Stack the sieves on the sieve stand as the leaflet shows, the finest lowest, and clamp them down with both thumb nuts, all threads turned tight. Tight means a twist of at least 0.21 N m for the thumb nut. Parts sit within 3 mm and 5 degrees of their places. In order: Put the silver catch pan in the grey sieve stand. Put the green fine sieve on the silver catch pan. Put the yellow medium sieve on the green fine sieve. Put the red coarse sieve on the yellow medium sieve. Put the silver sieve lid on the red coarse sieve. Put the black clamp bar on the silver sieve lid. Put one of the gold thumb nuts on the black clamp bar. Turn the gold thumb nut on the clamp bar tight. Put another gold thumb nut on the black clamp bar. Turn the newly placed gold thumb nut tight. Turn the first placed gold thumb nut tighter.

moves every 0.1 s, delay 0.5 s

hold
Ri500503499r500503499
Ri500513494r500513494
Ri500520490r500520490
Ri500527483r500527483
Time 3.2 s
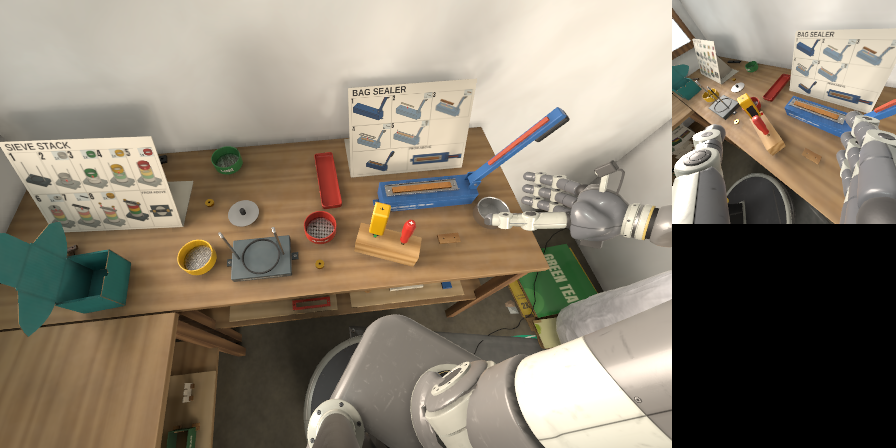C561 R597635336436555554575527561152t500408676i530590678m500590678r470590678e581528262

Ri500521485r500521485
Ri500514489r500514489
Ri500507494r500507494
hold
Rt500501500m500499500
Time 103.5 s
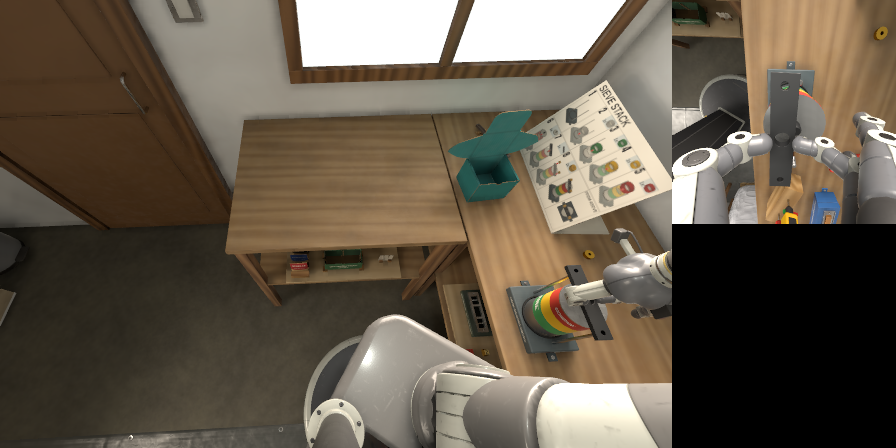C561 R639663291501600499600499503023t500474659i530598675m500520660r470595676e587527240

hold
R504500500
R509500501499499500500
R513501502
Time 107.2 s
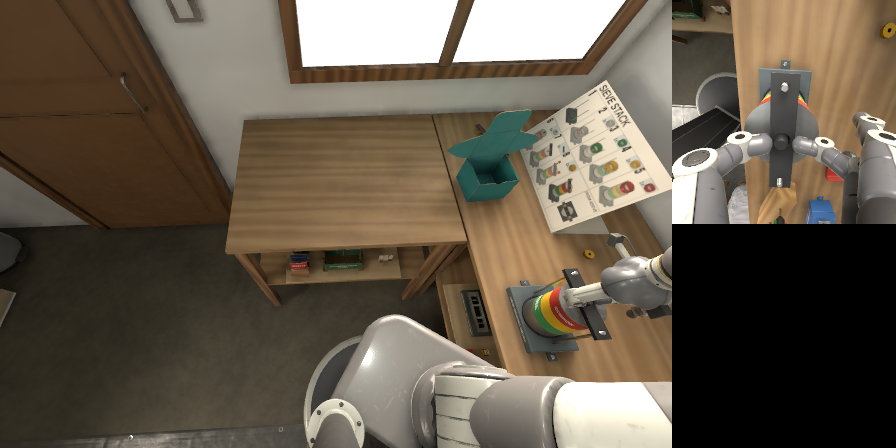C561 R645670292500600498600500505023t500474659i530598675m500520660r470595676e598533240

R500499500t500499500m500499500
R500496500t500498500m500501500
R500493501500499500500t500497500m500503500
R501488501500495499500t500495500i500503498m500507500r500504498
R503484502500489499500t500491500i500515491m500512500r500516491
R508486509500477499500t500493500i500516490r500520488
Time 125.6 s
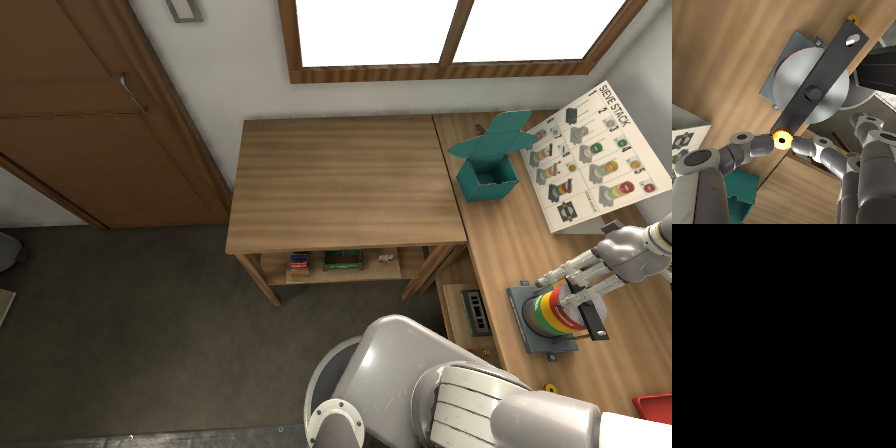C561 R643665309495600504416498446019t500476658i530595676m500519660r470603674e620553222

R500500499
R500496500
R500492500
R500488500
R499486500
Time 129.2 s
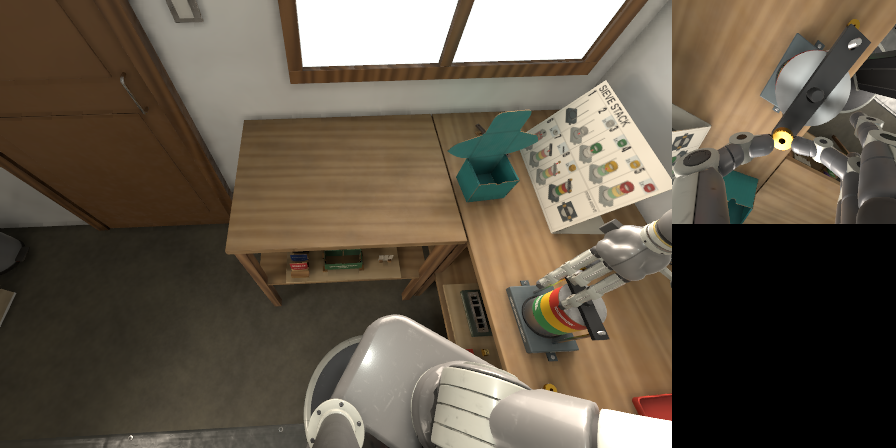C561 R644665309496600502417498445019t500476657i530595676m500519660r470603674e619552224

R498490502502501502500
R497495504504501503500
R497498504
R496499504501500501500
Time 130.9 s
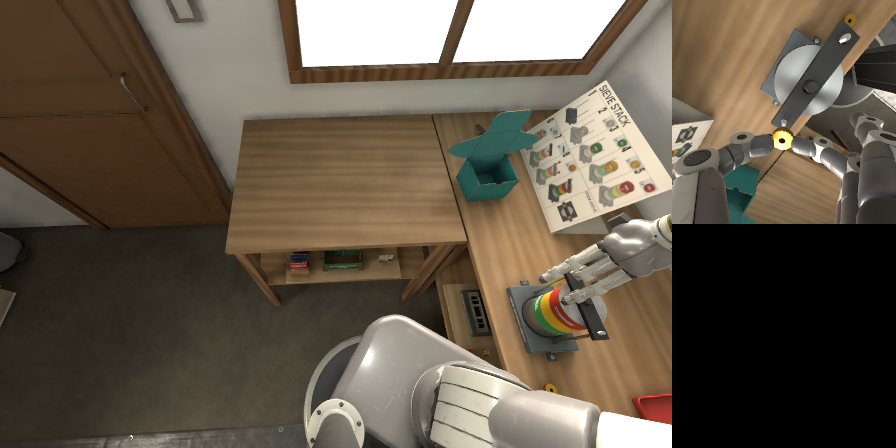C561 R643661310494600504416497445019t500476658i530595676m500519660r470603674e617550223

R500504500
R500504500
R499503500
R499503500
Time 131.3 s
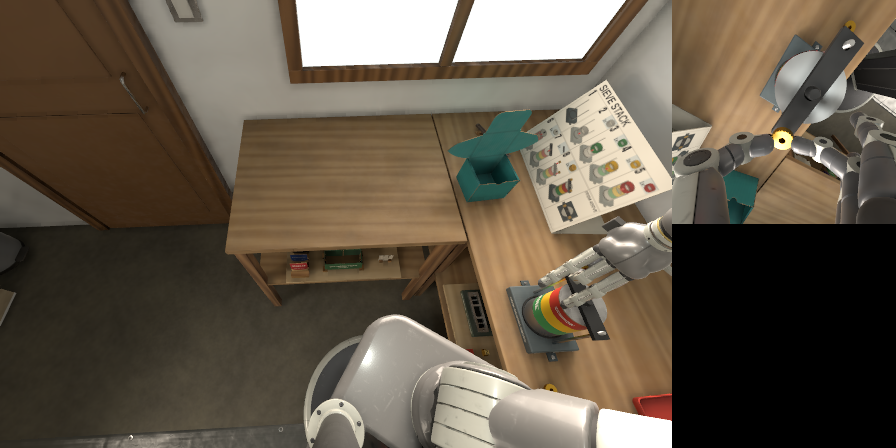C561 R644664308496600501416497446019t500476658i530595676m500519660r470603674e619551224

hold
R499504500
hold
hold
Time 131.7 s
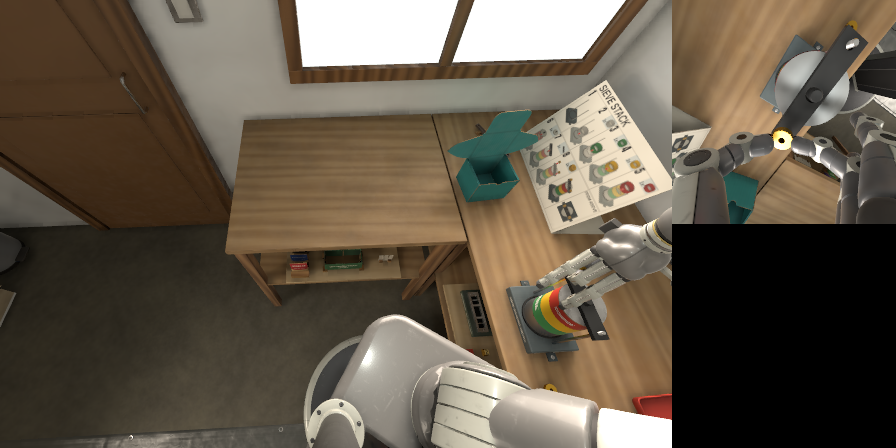C561 R644665309496600501416497446019t500476658i530595676m500518660r470603674e619551224

R499500500
R499497500500500500500
R498496499502503496500
R497496498504506493500
R496497498505506491500
R497499499505506491500
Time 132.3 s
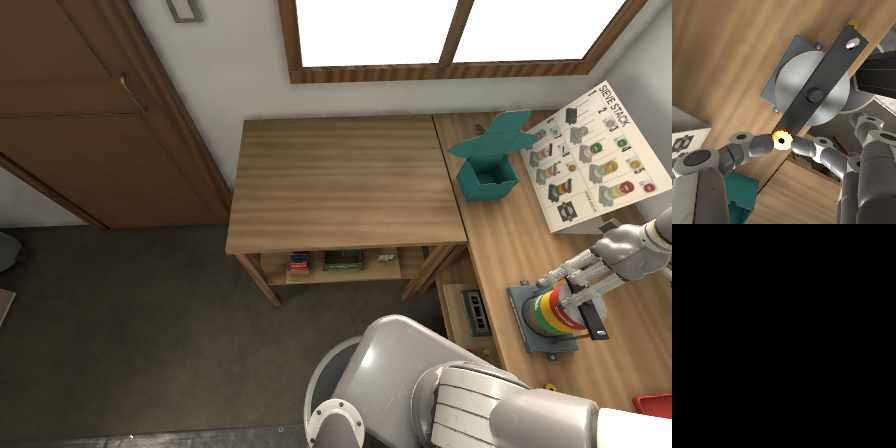C561 R644665309497600501416498446019t500476658i530595676m500519659r470603674e619552225

R499500500503504495500
hold
hold
hold
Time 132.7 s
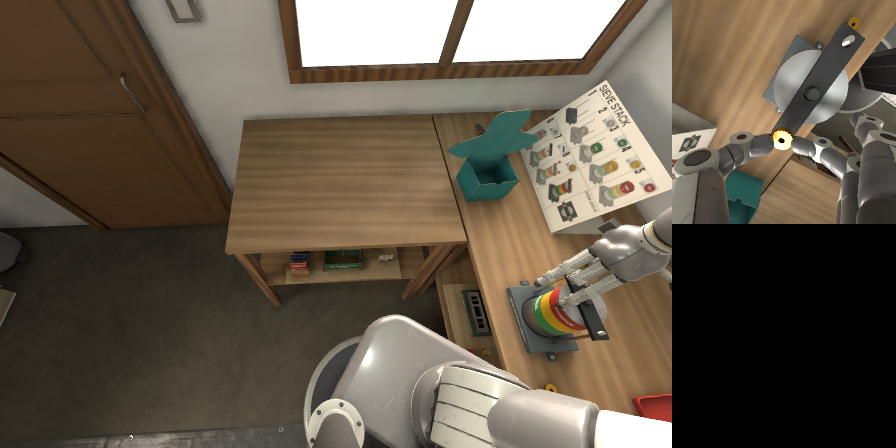C561 R643664308502600504414504450019t500476658i530595676m500518660r470603674e616548223

hold
R499501500
R500502500
R500503500
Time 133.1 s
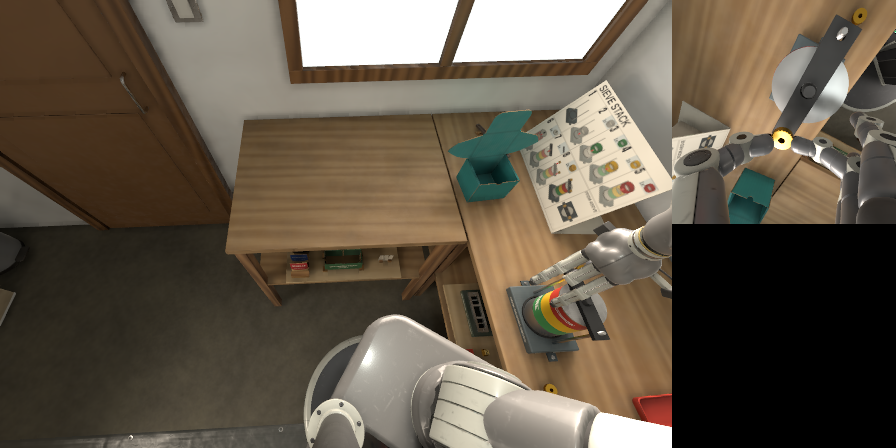C561 R643664308511599508412513455019t500476658i530595676m500518660r470603674e612544222

R500503500
R500502500
R500502500
R500503500
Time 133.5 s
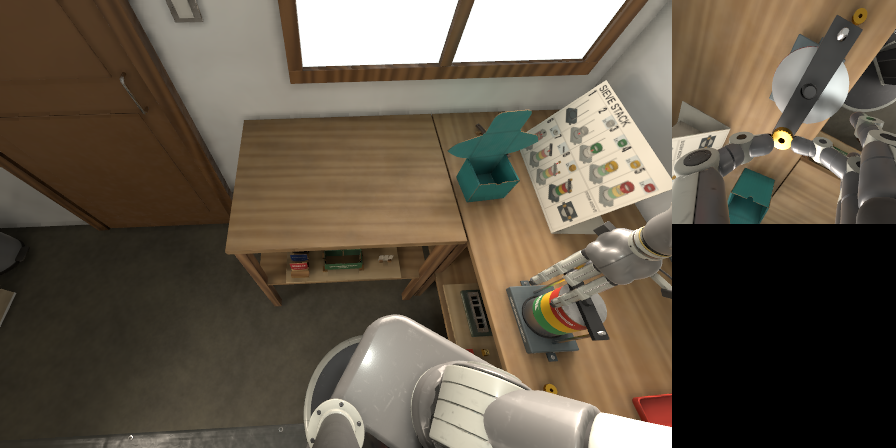C561 R643664308510599508412513455019t500476658i530595676m500518660r470603674e612545222

R500504500
hold
hold
hold
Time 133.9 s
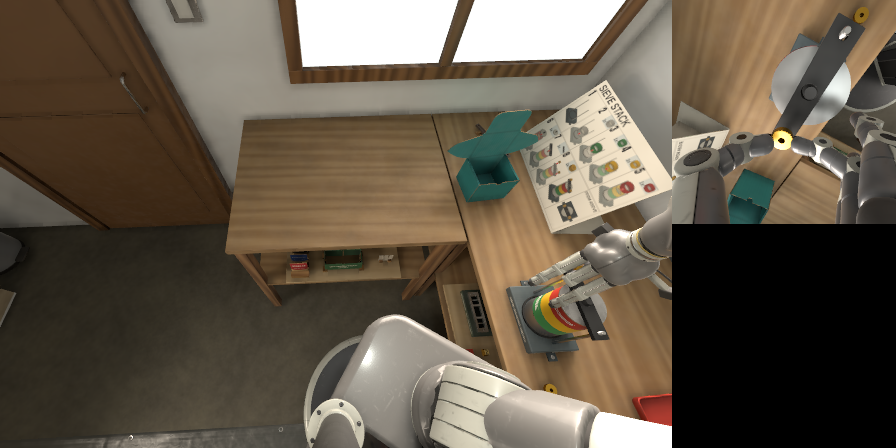C561 R643665308510599508412513455019t500476658i530595676m500518660r470603674e612545222

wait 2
R500501500
R500499500
R499498501
R499498503
hold
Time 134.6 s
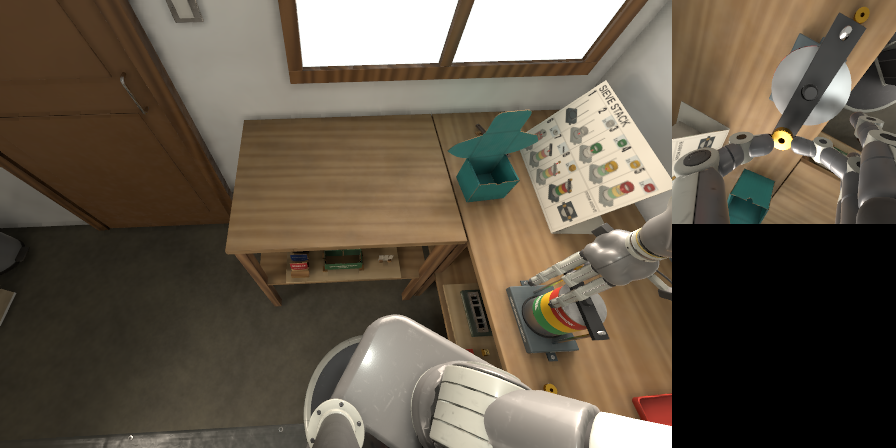C561 R643665308511599508412513455019t500476658i530595676m500519659r470603674e612545222

hold
R500501499
R499502499
R499503500
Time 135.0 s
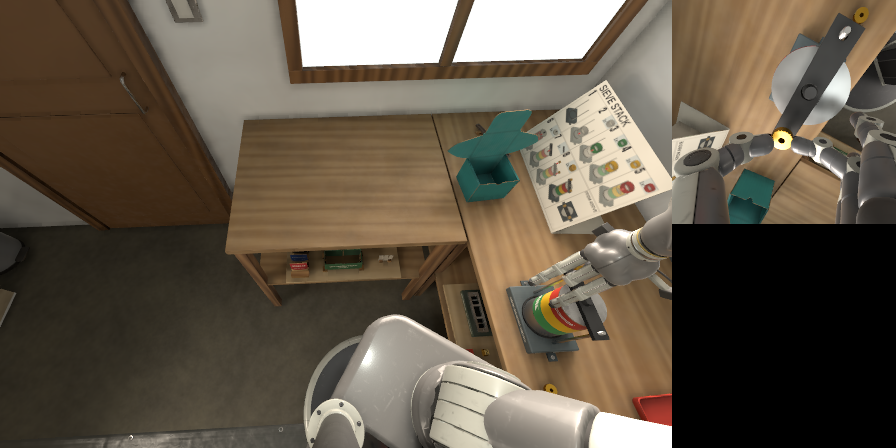C561 R643665308510599508412513455019t500476658i530595676m500518660r470603674e612545222

R500503501
R500503500
R500503500
R500502500
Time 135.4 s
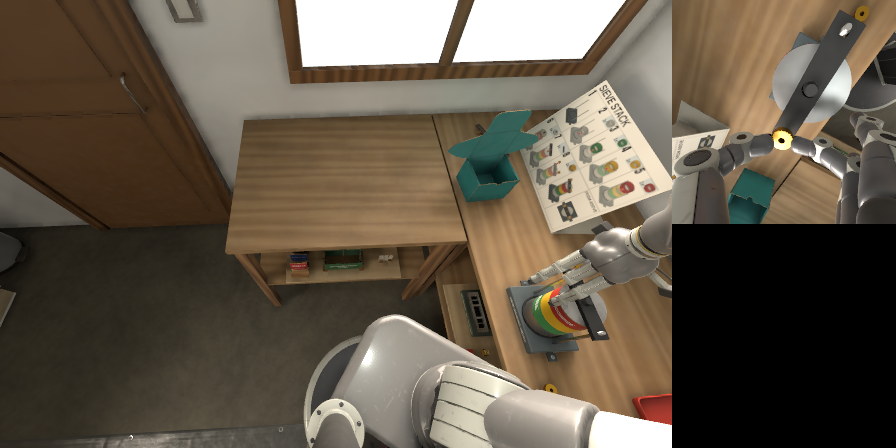C561 R643665309510599508412513455019t500476658i530595676m500518660r470603674e612545222

R500502500
hold
hold
hold
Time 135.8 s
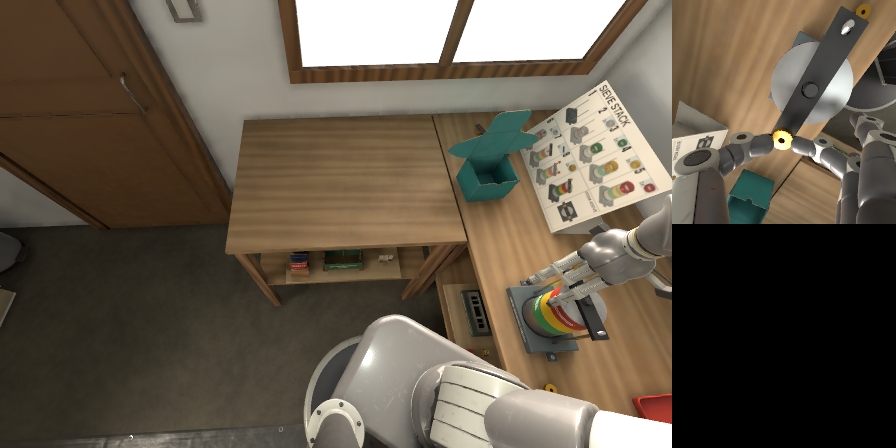C561 R642666309510599508412513455019t500476658i530595676m500518660r470603674e613545223

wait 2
R500502501500519500500t500510495m500486494
R500503501500538500500m500485493e486483529
R501503501499547500500e478477540
R501502501499550500500
R501502500500551501500
R502501500501552503500
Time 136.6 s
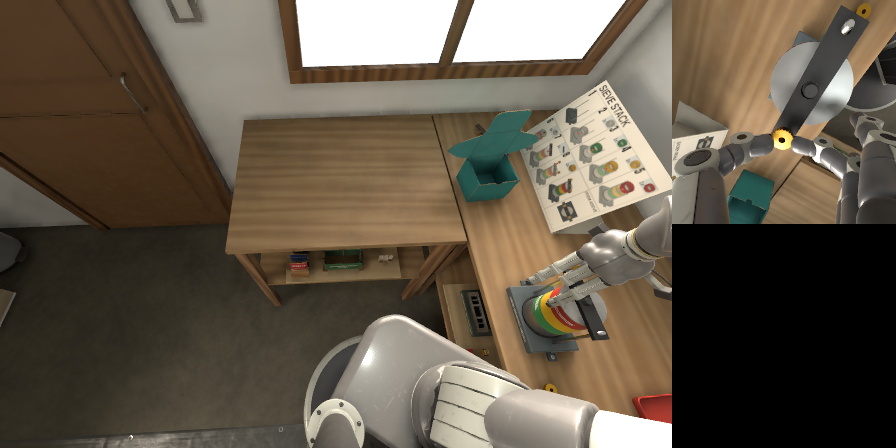C561 R643667309511599508412513455019t500476658i530595676m500519660r470603674e613545223

R501501499502552504500
R501501499503552503500e502501506
R500500498503551503500
R500500498504551503500
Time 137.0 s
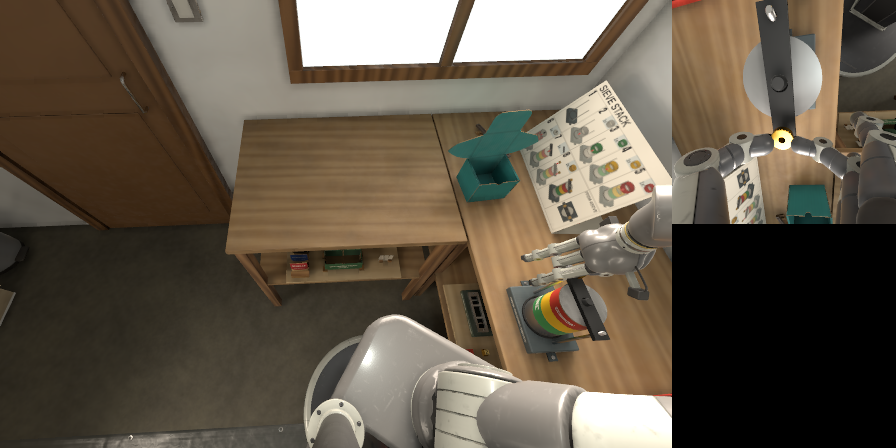C561 R643667309514599500403513519019t500476658i530595676m500518660r470603674e606538236

R499500499504551501500
R499500499504551500500
R498500499505552500500e489493502
R498500499505551499500
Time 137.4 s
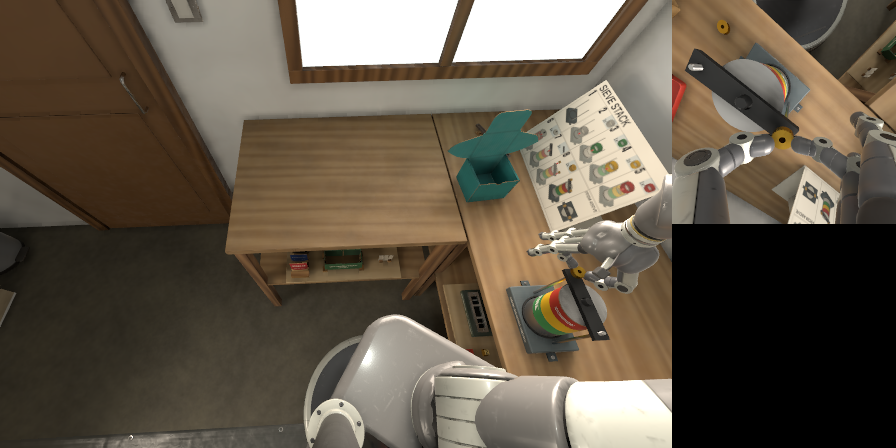C561 R643667309506600495445508583019t500476658i530595676m500519660r470603674e605538242

R498499500504549497500
R498499501503548497500
R498499501502547497500
R499499501502546497500e487495512
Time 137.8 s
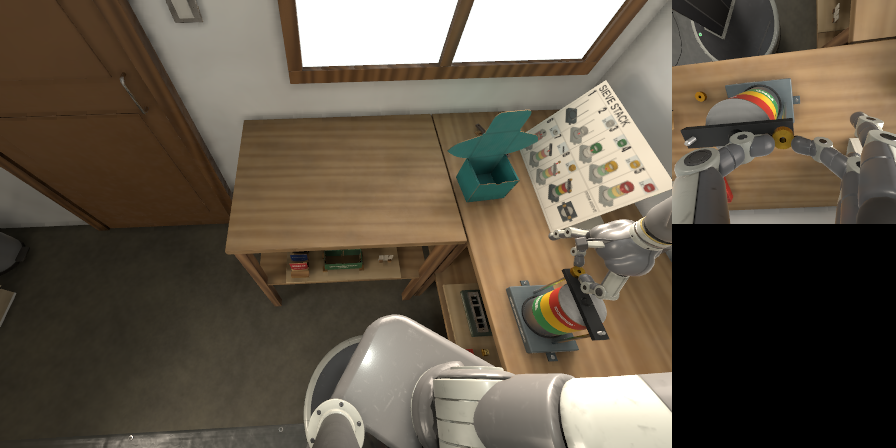C561 R644667309501600498520502598019t500476658i530595676m500519661r470603674e602536245

R499499501501547497500
R500499502500548498500m500484491
R500499502500548499500
R500499501500549499500e498501512
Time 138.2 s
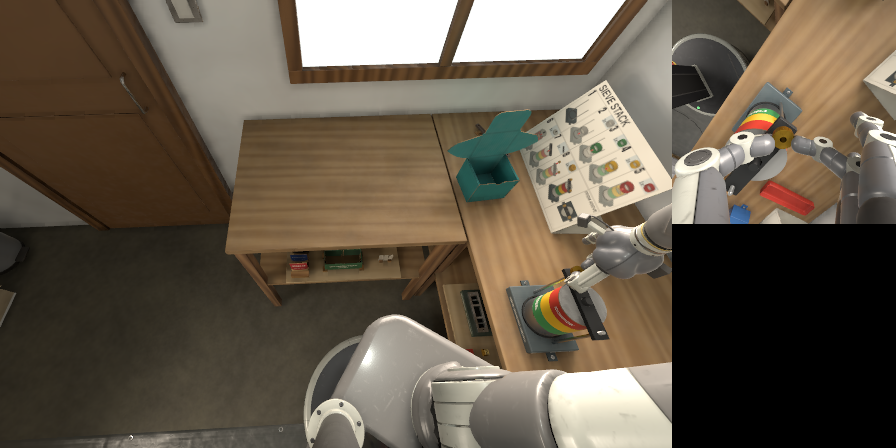C561 R644666308504600502577495563019t500477657i530595676m500519661r470603674e596532248

R501499501500551499500
R501499501500551500500
R501499501500551500500
R501500500499551499500
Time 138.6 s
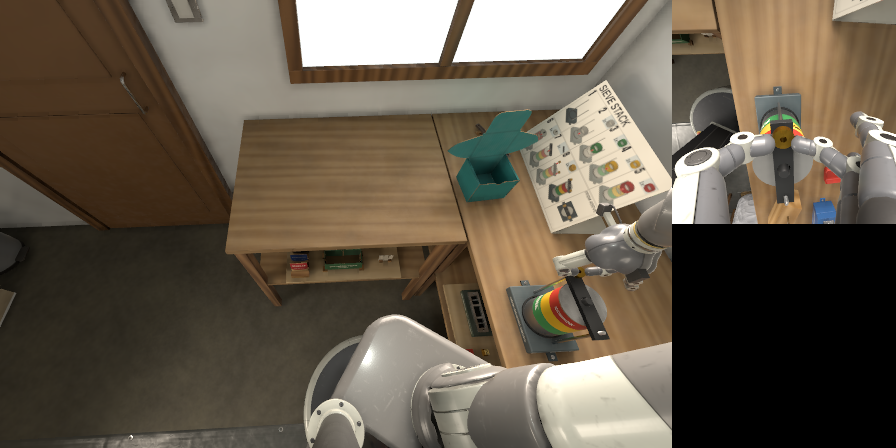C561 R643666308508600498599492486019t500477657i530595676m500519661r470603674e591530254

R501499500499551499500
R501499500500551500500m500483490e501503506
R501499499500551500500
R501499499499551500500
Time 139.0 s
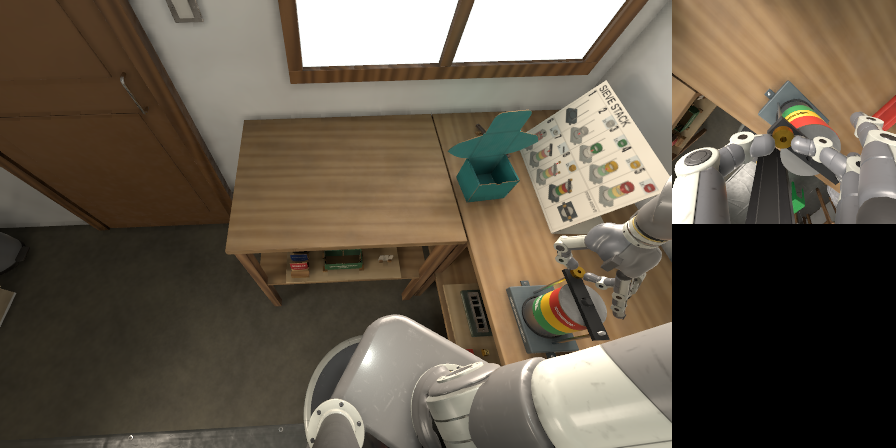C561 R643666308505600493561492421019t500477658i530595676m500519661r470603674e590531259

R501500499499544500500
R500500499500524499500
R500499498500507499500
hold
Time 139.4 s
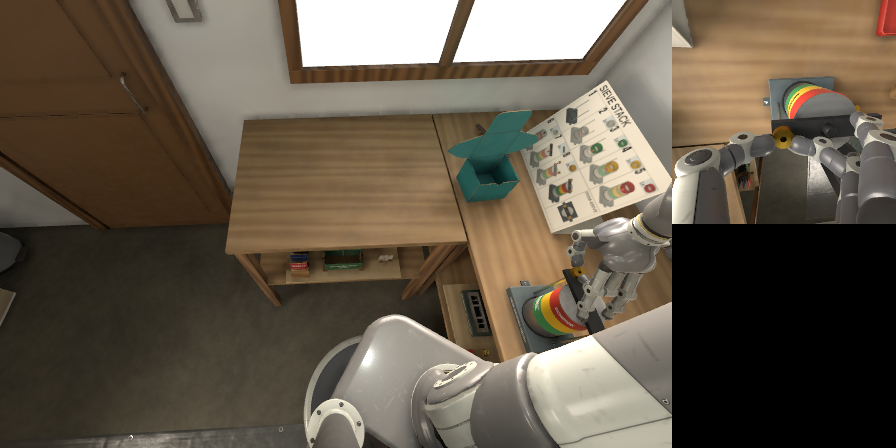C561 R643666308498600492486491401019t500477658i530595676m500519661r470603674e590532264

hold
Rt500506497m500489493r500504498
Rt500501500m500497499r500501499
R500498498500497501500t500499500m500501500r500499500
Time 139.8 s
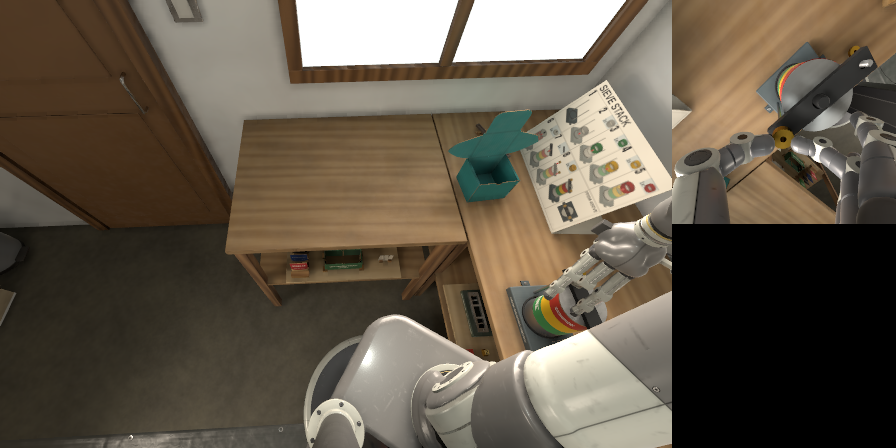C561 R643666308494600494432492427019t500477658i530595676m500519661r470603674e589532266

R501498498500491501500t500497500m500503500r500499501
R501498498500473500500t500496499m500505500e503499494
R500499499500455500500t500495500i500504498m500508500r500503499
R500500500500447500500t500497500i500516491m500507499r500511492
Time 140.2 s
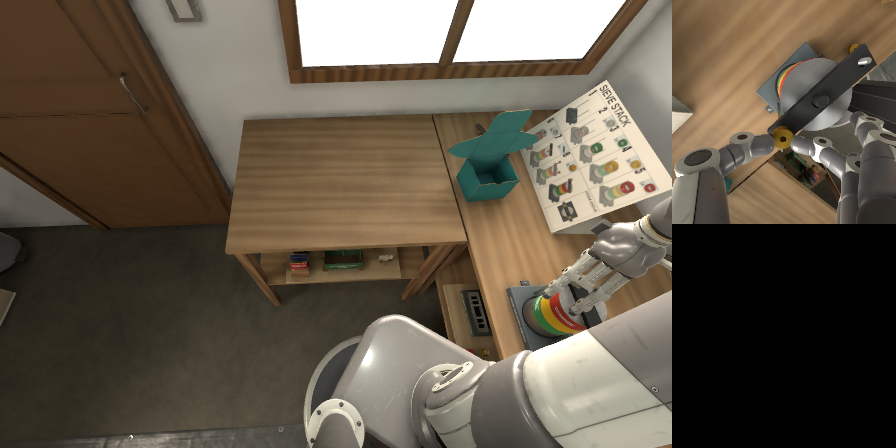C561 R643666308495600494432492427018t500476658i530595676m500519661r470603673e589532266

R500500500500446500500i500522487m500504499r500514490
R500500500500447500500i500519488r500510493
R501499500500447500500i500514490r500515488e501498488
R500499500500447500500i500508493r500510492
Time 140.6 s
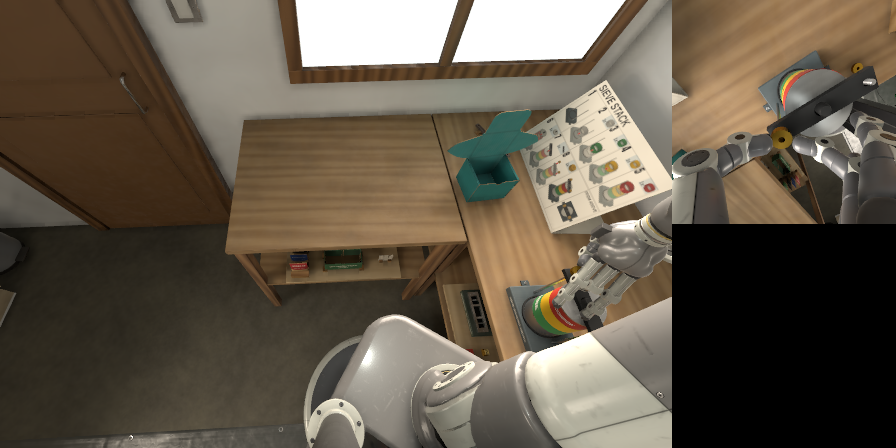C561 R643666308496600492456492411025t500473658i530595676m500522661r470604673e589532265

R500500500500447500500i500505495r500508493
R500500500501448500500i500503497
R500500500501450500500
R501500500500451500500e506499485
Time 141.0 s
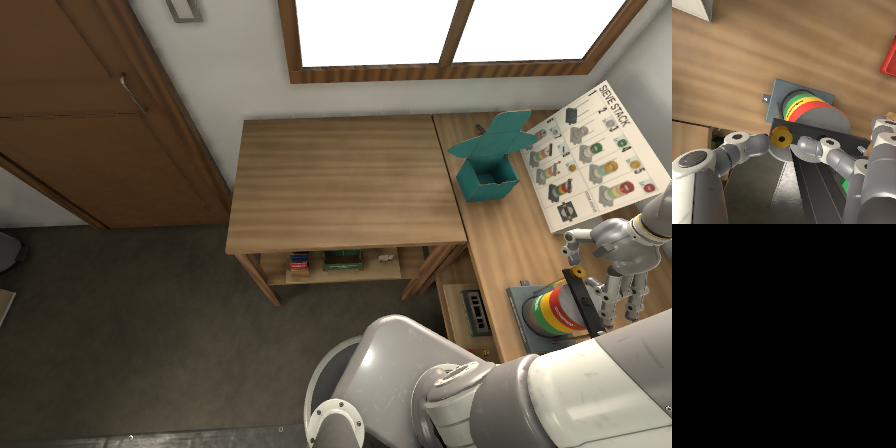C561 R643666308503600492536491407032t500471658i530617663m500527660r470615665e589531262

R500500500500452500500
R500500500500452501500
R500500500500452501500
R500500500500452500500
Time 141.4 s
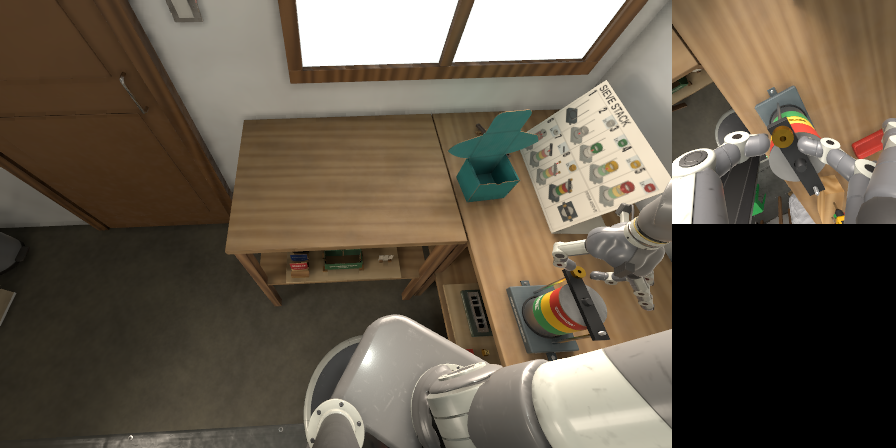C561 R644665308508600497593491463033t500471658i530624658m500527660r470624658e589530256

R500500500500452500500e513506481
R499500500500452501500
R500500500501452501500
R500500501501452500500
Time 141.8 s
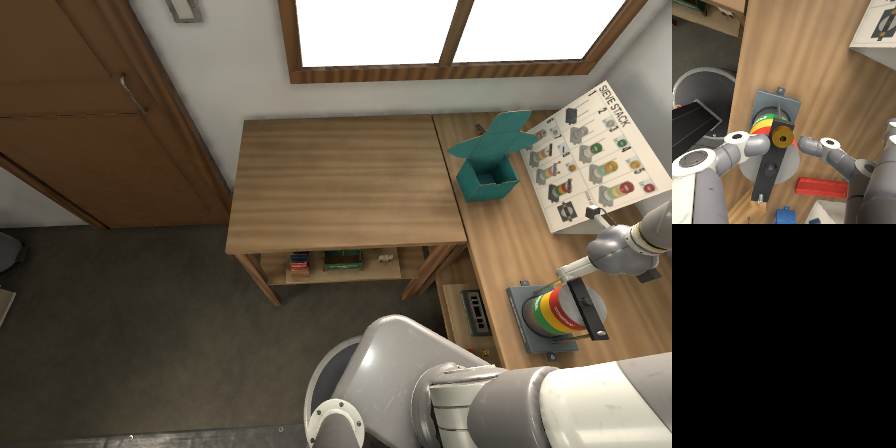C561 R644666308508600503592491537033t500471658i530624657m500527660r470624657e592530250

R500501500500452500500e521515478
R500501500500452500500
R500500499500452501500
R499500500500452501500
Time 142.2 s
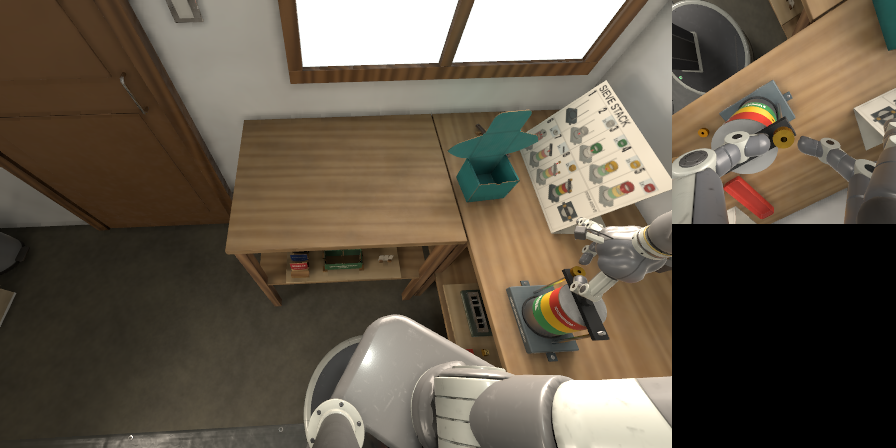C561 R643666309504600508542491590033t500471658i530624657m500527660r470624657e597532242

R499500501500452500500e519516489
R500500500500452500500
R500501499500452500500e521521489
R499501500500452500500e527530483
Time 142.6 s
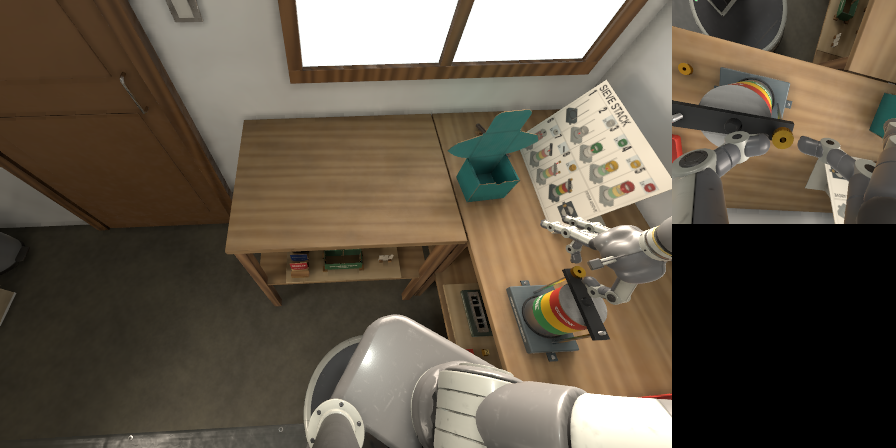C561 R643665309498600509469491595032t500471658i530624657m500527660r470625657e605538234

R500500500500452500500e522526488
R501500499500453500500e519524493
R499500500500457500500e520529491
R500501500500475500500e514521494
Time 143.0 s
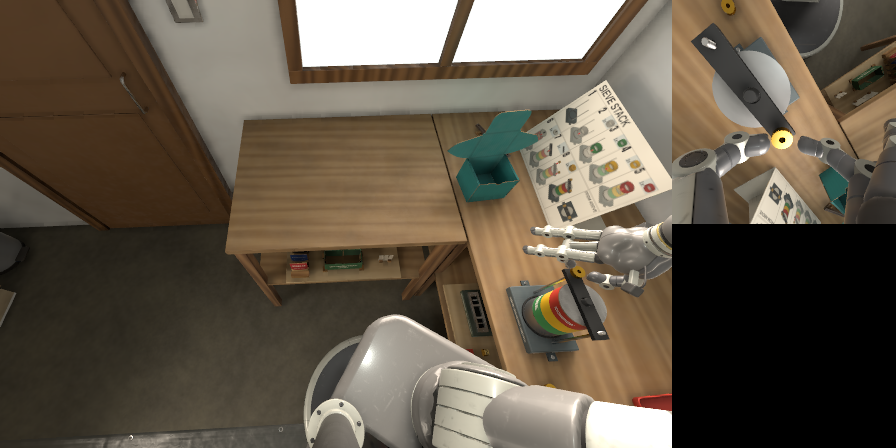C561 R643665308492600504413491548032t500471658i530624657m500527660r470625657e613545229

R500501500499493500500
hold
hold
hold
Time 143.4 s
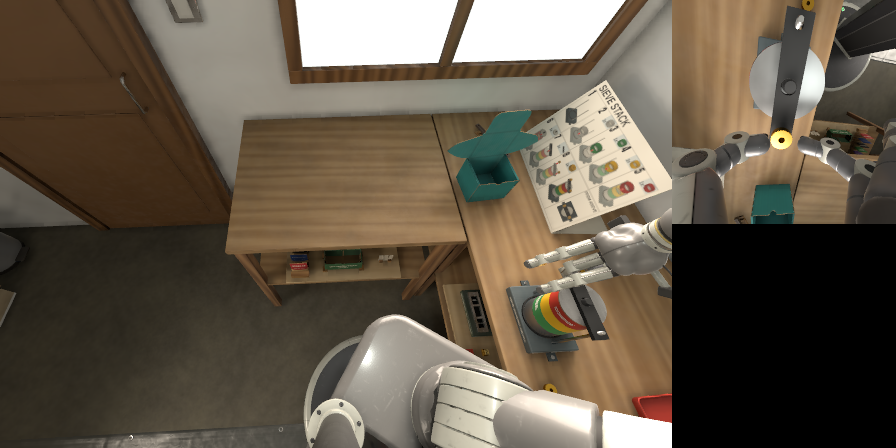C561 R643665308491600498403491476032t500471658i530624657m500527660r470625657e623556222

Rt500501500m500499500
Rt500505500m500495500
R500501500
R500502500t500504500m500495500
